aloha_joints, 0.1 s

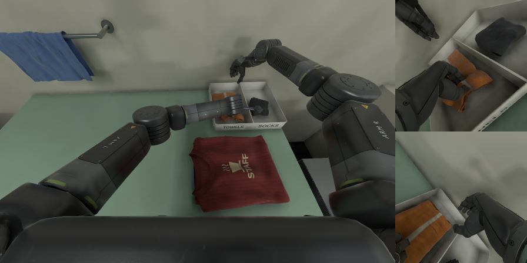R joints 87 25 -88 44 92 -46 -8, 717 -208 138, 5 2 -100, 91 41 6, 41, tips 15 19 124, 21 75 126, 4 75 125, -13 75 122, -28 78 109. L joints 70 -12 -89 55 29 -62 70, 560 -179 27, 10 -2 -99, -97 20 -10, 8, tips 17 -39 122, 21 -62 125, 4 -62 125, -13 -58 122, -27 -58 109. Torso joints 297. Base. Head 0 54. Camera 83 -2 575, 55 0 -84, 0 -100 0
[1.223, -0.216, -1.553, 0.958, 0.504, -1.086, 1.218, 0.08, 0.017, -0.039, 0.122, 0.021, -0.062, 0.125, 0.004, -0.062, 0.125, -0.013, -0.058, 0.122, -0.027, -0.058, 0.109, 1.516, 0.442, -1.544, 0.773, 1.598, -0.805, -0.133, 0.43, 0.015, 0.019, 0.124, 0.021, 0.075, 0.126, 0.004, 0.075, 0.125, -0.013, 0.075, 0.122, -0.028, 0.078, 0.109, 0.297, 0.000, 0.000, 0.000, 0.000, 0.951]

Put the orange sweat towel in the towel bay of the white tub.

[1.218, -0.179, -1.572, 1.038, 0.428, -1.089, 1.283, 0.00, 0.018, -0.061, 0.113, 0.020, -0.046, 0.119, 0.005, -0.052, 0.121, -0.013, -0.056, 0.122, -0.027, -0.059, 0.109, 1.517, 0.443, -1.544, 0.775, 1.597, -0.805, -0.131, 0.42, 0.015, 0.020, 0.124, 0.021, 0.075, 0.125, 0.004, 0.074, 0.126, -0.013, 0.075, 0.122, -0.028, 0.078, 0.109, 0.297, 0.000, 0.000, 0.000, -0.001, 0.950]
